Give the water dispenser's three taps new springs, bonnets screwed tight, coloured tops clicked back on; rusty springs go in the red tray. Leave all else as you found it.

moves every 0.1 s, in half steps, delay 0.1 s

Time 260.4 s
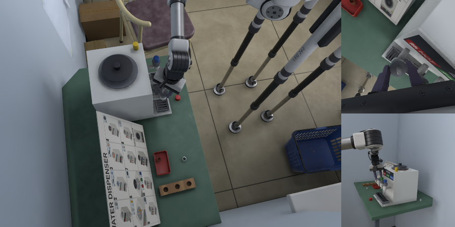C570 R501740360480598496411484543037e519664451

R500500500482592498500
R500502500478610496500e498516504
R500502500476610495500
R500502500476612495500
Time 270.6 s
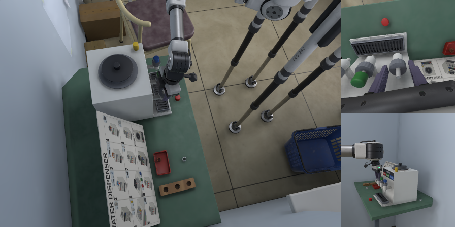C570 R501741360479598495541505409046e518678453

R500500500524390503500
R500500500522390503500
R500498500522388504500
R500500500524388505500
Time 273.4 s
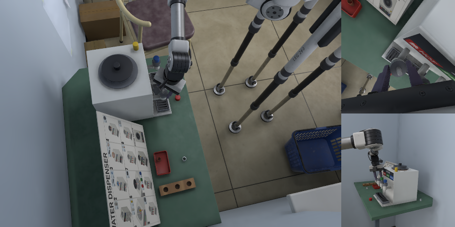C570 R501741360480598496418485555037e519664451

R500500500478606496500
R500502500476610495500
R500502500476612495500
R500502500474612495500
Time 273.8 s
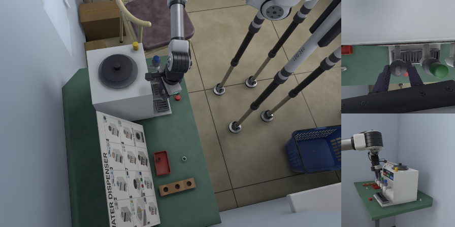C570 R501741360480598496472498596036e519665451

R500502498474612495500
R500500498474612497500
R500500498474612497500e499522510
R500500498472612499500
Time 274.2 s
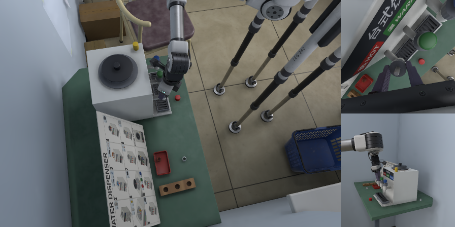C570 R501741360480598498551512585036e518667451

R500502498472612499500
R500502498472610499500
R498502498474610499500
R498502496476612499500
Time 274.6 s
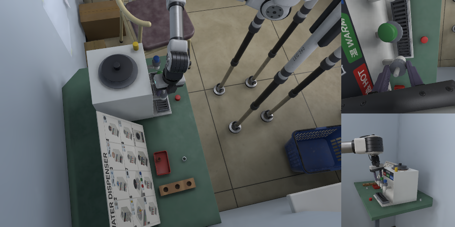C570 R501741360481598496596519519037e518671452

R498502496476612499500
R498502496476612499500e499522506
R498502498476612499500
R498502498476612497500
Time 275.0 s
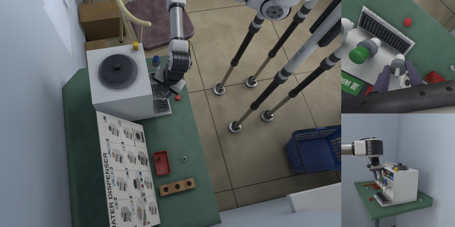C570 R502741360480598496579514440036e518675453

R498502498476610495500
R498504498476612495500
R498504498476614495500e500532504
R500504498476614497500
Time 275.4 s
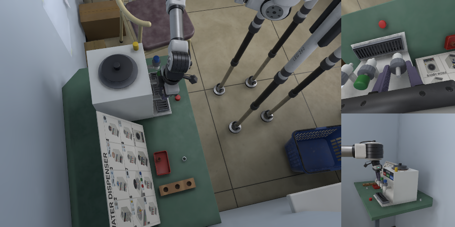C570 R501741360480598496510498401035e518679453

R500504498474614497500
R500504498474606495500
R500504500484568496500
hold
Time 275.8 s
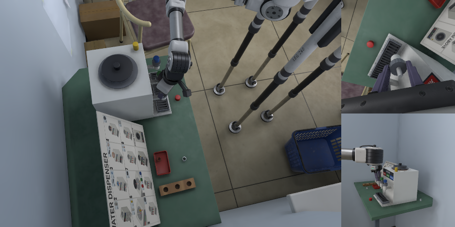C570 R502741360480598496438484423037e518685453

R498504500498508502500
hold
hold
R498504500498502500512
hold
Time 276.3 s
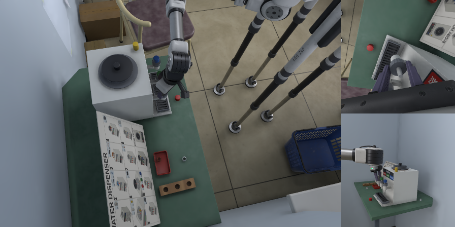C570 R502741360480598497436484425036e518685453

hold
hold
R498500500500494502500
R500498500508456503500
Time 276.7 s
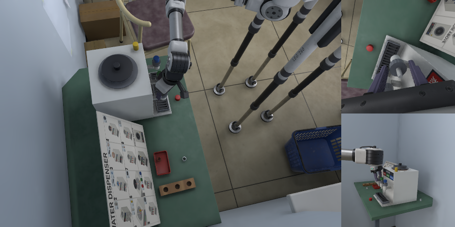C570 R501742360480598496437484424048e518685454

R500500500518416504500
R500500500522396504500
R500500500522392504500
R500500500522390503500
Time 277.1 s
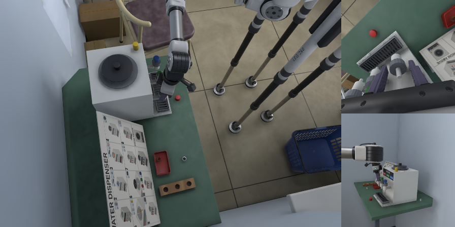C570 R501742360479598496500495400048e518680454

R500500500524390505500
R500500498522390504500e500484498
R500500500522392504500
R500500500522392504500
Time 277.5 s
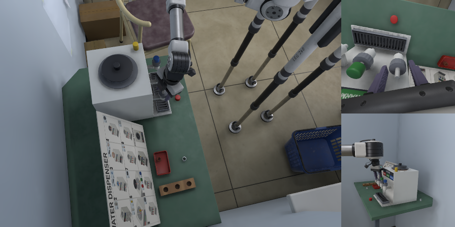C570 R501742360479598495571512431048e518676453

R500500500524390505500
R500498500524390505500
R500500500522392503500
R500500500522392503500
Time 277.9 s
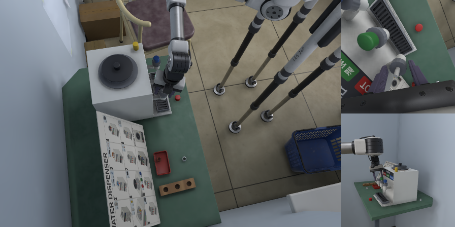C570 R501742360480598496598521505048e518672453

R500500500522398504500
R500500500514434504500
hold
hold
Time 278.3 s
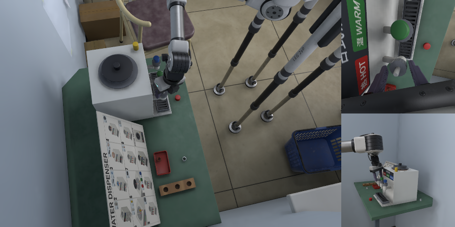C570 R501742360479598496583520553048e518669452

hold
R502482500
R502462500e503486506
R506448503500498500500e505480507
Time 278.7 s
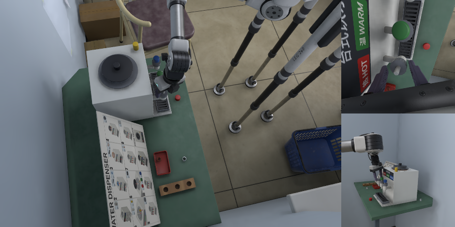C570 R501738360479598496583520552048e519668453

R511448507502496500491e507476511
R530464522504490498500
R548484534506482499500
R563500544510476499500
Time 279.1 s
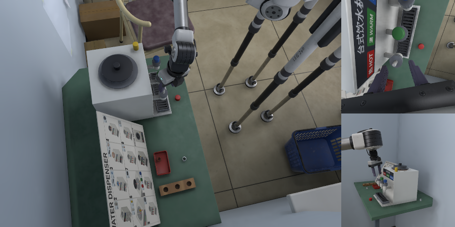C570 R508730364480598496579518559044e521663457

R567508546510472499500
R554524536510472499500
R533542524510474499500
R515566512510474497500
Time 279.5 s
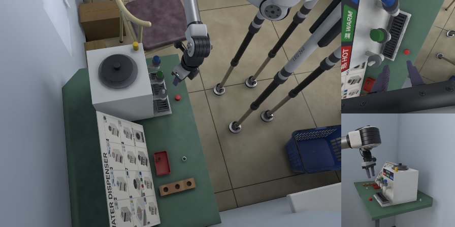C570 R519735372480598500565513574039e522663462

R506586503510470497500
R500596500512468499500
R502600500512468499500
R500598502510470499500
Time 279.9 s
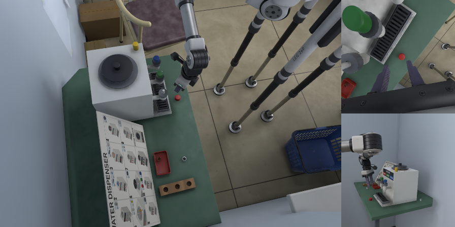C570 R519752372481598503549507587039e520669458

R500590502510472499500
R500568500508478499500
R500546500504486500500
R502522500
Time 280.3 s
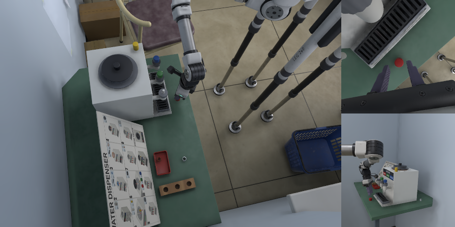C570 R519770373481598506532500595039e517678452

R500506502500498500500
hold
hold
R500516500
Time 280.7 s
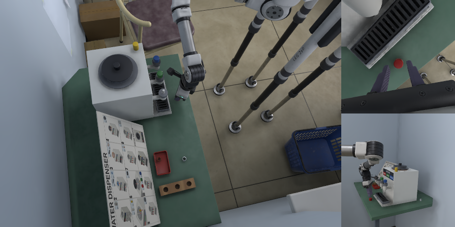C570 R519771373481598506531500595039e517678452

R500534498e497528494
R500544498
R502540498
R500526500
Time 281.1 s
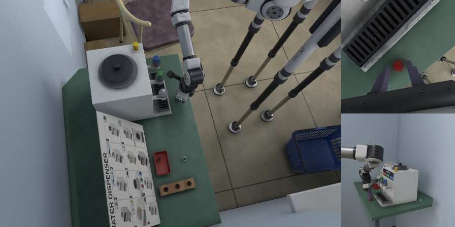C570 R519779373481598506531500595039e517684451

R500512500
hold
hold
R500500500500500500475
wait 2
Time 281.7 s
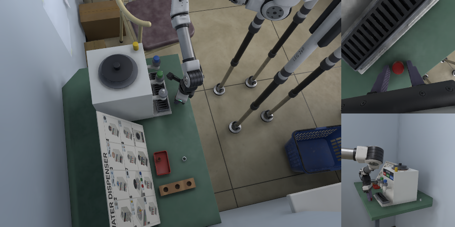C570 R519780373481598506531500595039e517685450

hold
hold
hold
hold
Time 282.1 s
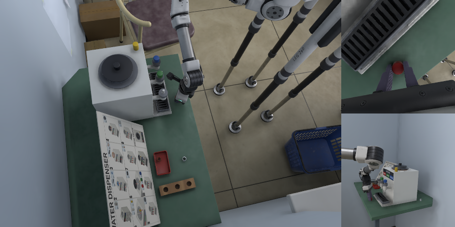C570 R519780373481598506531500595024e517685450

hold
R500478500
R500452500
R498424500500498500500
R496408498500494500500
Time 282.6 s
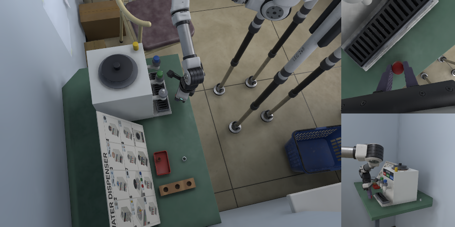C570 R519771373480598506531500595024e517679452

R494398495500484500500e510440517
R493396493502474500500e512440519
R489392493500468500500
R487392490500468500500
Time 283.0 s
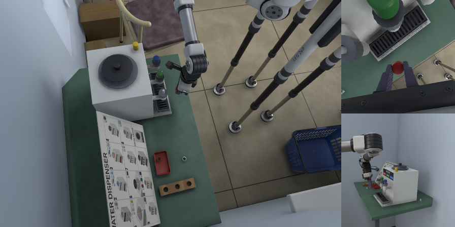C570 R518749371479598503514500599024e520665456

R481400486500468500500
R470414478502468498500
R450434466500468498500
R435452456500472500500
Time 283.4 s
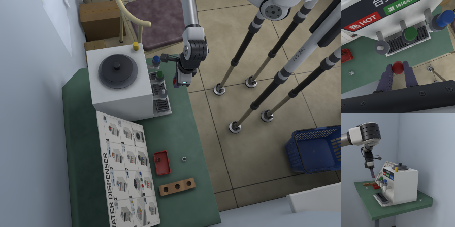C570 R513732368480598499494500600024e523657458

R440474459500480500500
R457490469500486502500
R478500483
hold
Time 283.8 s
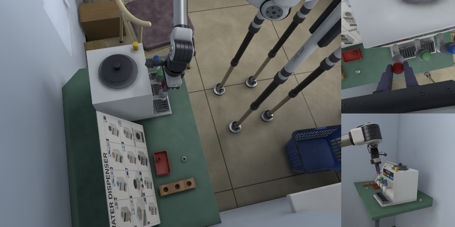C570 R502727360479598496480500598024e521657452

R498500500500500500500
hold
hold
R500510500
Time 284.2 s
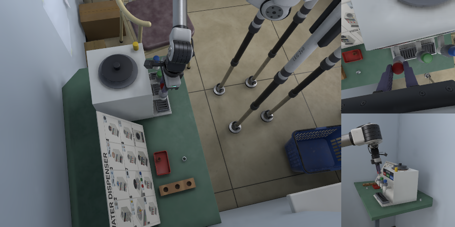C570 R501727360480598496480500598024e521657452

R500520500
R500528500
R500528500
R502526500
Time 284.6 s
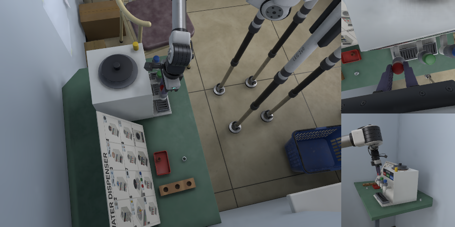C570 R501732360480598496480500598024e520660452

R502524500
R500522500
R500518500
R500516500
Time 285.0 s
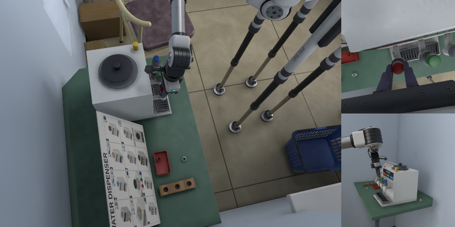C570 R501735360479598496480500598024e520662452

R500520500
R500522502
R498522502
hold
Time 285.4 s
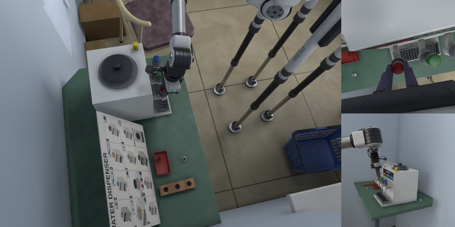C570 R502736360479598496480500598024e520662452

R498522500
R498514500
R498506500
R498498500
R500492500
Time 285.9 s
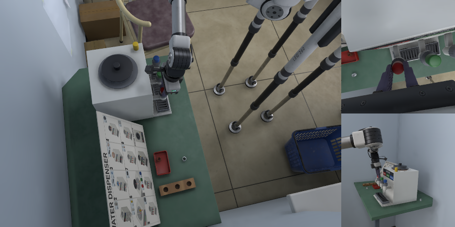C570 R501735360479598496480500598024e520662452

R500490500
hold
hold
R500500500
R500504500500500500515
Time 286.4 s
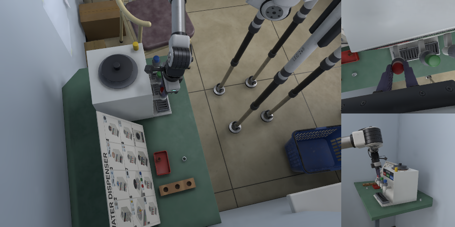C570 R501735360480598496480500598024e520661452

hold
R500504500
hold
hold
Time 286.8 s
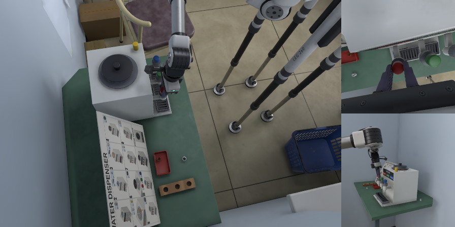C570 R501735360480598496480500598037e520661452

hold
hold
hold
R500484500
R500468502
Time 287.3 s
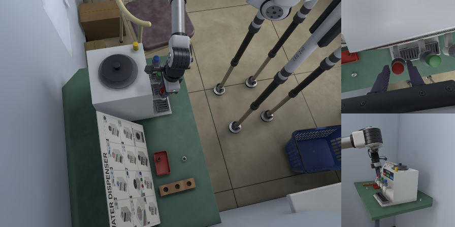C570 R501734360480598496480500598039e520661452

R499462506
R497468512
R493482527
R491494547
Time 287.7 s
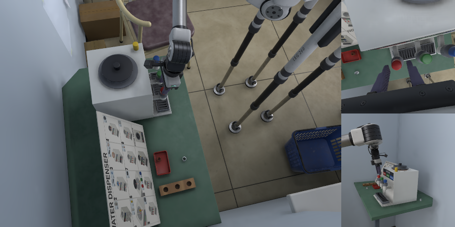C570 R501728363480598496480500598039e522658455

R489500563
R486500569
R487500557
R492500537
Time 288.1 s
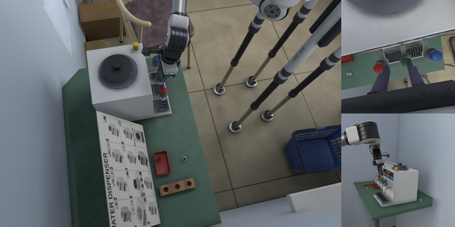C570 R498728375480598496480500598039e525657465

R498500518
R499500506500500500500
hold
hold
R498516500
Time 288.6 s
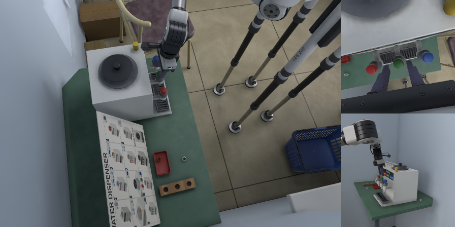C570 R498728378480598496480500598039e527657469

R498530502
R498534500
R500532500
R500522500
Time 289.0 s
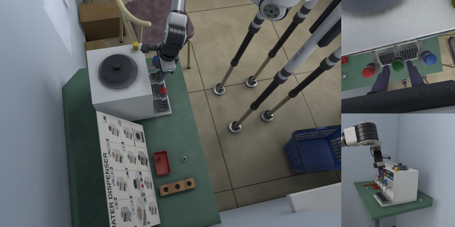C570 R497733378480598496480500598039e526660469

R500512500
hold
hold
R500500500500500500475
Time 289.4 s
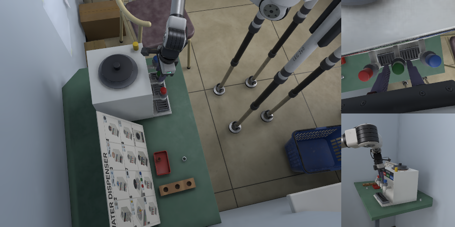C570 R497736378480598496480500598039e526661469

hold
hold
hold
hold
hold
